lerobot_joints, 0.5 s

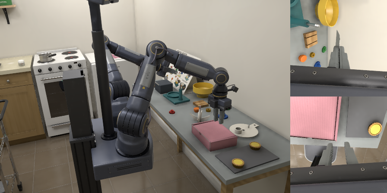R joints -56 58 -79 93 -141 -69 141, 488 -169 177, 1 -2 -100, 24 -97 2, 25. L joints 108 28 87 121 22 -9 17, 490 429 248, 90 6 -43, 42 3 91, 0. Torso joints 529. Base. Camera -111 -1188 786, 21 90 -38, 97 -25 -5
{"right_j1.pos": -55.7, "right_j2.pos": 58.2, "right_j3.pos": -79.0, "right_j4.pos": 92.7, "right_j5.pos": -140.8, "right_j6.pos": -69.0, "right_j7.pos": 140.7, "right_grip.pos": 23, "left_j1.pos": 107.6, "left_j2.pos": 28.1, "left_j3.pos": 87.4, "left_j4.pos": 120.6, "left_j5.pos": 22.4, "left_j6.pos": -9.3, "left_j7.pos": 17.2, "left_grip.pos": 0, "t1.pos": 528.6, "forward.pos": 0.0, "left.pos": 0.0, "turn_left.pos": 0.0}

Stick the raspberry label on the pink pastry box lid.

{"right_j1.pos": -55.8, "right_j2.pos": 58.2, "right_j3.pos": -79.0, "right_j4.pos": 92.7, "right_j5.pos": -140.8, "right_j6.pos": -69.0, "right_j7.pos": 140.7, "right_grip.pos": 23, "left_j1.pos": 73.3, "left_j2.pos": 25.4, "left_j3.pos": 71.1, "left_j4.pos": 127.0, "left_j5.pos": 32.9, "left_j6.pos": -31.2, "left_j7.pos": 19.7, "left_grip.pos": 0, "t1.pos": 528.6, "forward.pos": 0.0, "left.pos": 0.2, "turn_left.pos": 0.0}
